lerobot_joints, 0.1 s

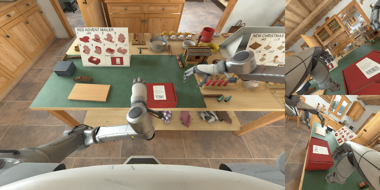R joints 61 84 -89 102 -33 29 106, 553 -286 946, 1 20 -98, 49 85 17, 59, tips 12 13 134, 25 88 136, 7 88 135, -11 89 131. L joints 26 16 -71 125 -42 -101 68, 490 3 951, 56 3 -83, -83 -4 -56, 79, tips 11 -3 134, 25 -98 135, 7 -98 135, -11 -99 132. Torso joints 739. Base. Head 0 54. Camera 127 -2 1428, 58 0 -81, 0 -100 0
{"right_j1.pos": 61.1, "right_j2.pos": 84.2, "right_j3.pos": -88.9, "right_j4.pos": 102.2, "right_j5.pos": -32.6, "right_j6.pos": 29.2, "right_j7.pos": 106.4, "right_grip.pos": 57, "right_thumb_x.pos": 12.5, "right_thumb_y.pos": 13.3, "right_thumb_z.pos": 134.0, "right_index_x.pos": 25.0, "right_index_y.pos": 88.4, "right_index_z.pos": 135.6, "right_middle_x.pos": 6.7, "right_middle_y.pos": 88.3, "right_middle_z.pos": 134.9, "right_ring_x.pos": -11.2, "right_ring_y.pos": 89.0, "right_ring_z.pos": 131.3, "left_j1.pos": 26.2, "left_j2.pos": 15.6, "left_j3.pos": -71.3, "left_j4.pos": 125.4, "left_j5.pos": -42.4, "left_j6.pos": -101.4, "left_j7.pos": 68.5, "left_grip.pos": 76, "left_thumb_x.pos": 10.9, "left_thumb_y.pos": -3.3, "left_thumb_z.pos": 133.7, "left_index_x.pos": 24.6, "left_index_y.pos": -98.3, "left_index_z.pos": 135.4, "left_middle_x.pos": 6.7, "left_middle_y.pos": -98.2, "left_middle_z.pos": 135.3, "left_ring_x.pos": -11.4, "left_ring_y.pos": -98.7, "left_ring_z.pos": 131.7, "t1.pos": 739.5, "forward.pos": 0.0, "left.pos": 0.0, "turn_left.pos": 0.0, "pan.pos": 0.0, "tilt.pos": 54.4}

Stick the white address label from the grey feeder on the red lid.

{"right_j1.pos": 61.1, "right_j2.pos": 84.2, "right_j3.pos": -88.9, "right_j4.pos": 102.2, "right_j5.pos": -32.6, "right_j6.pos": 29.2, "right_j7.pos": 106.4, "right_grip.pos": 56, "right_thumb_x.pos": 12.1, "right_thumb_y.pos": 13.2, "right_thumb_z.pos": 134.0, "right_index_x.pos": 25.0, "right_index_y.pos": 88.5, "right_index_z.pos": 135.6, "right_middle_x.pos": 6.6, "right_middle_y.pos": 88.4, "right_middle_z.pos": 134.9, "right_ring_x.pos": -11.3, "right_ring_y.pos": 89.3, "right_ring_z.pos": 131.1, "left_j1.pos": 26.0, "left_j2.pos": 15.8, "left_j3.pos": -71.4, "left_j4.pos": 125.2, "left_j5.pos": -42.5, "left_j6.pos": -101.2, "left_j7.pos": 68.7, "left_grip.pos": 76, "left_thumb_x.pos": 10.4, "left_thumb_y.pos": -3.2, "left_thumb_z.pos": 133.3, "left_index_x.pos": 24.5, "left_index_y.pos": -97.8, "left_index_z.pos": 135.3, "left_middle_x.pos": 6.7, "left_middle_y.pos": -97.7, "left_middle_z.pos": 135.5, "left_ring_x.pos": -11.3, "left_ring_y.pos": -98.9, "left_ring_z.pos": 131.7, "t1.pos": 739.4, "forward.pos": 0.0, "left.pos": 0.0, "turn_left.pos": 0.0, "pan.pos": 0.0, "tilt.pos": 54.4}
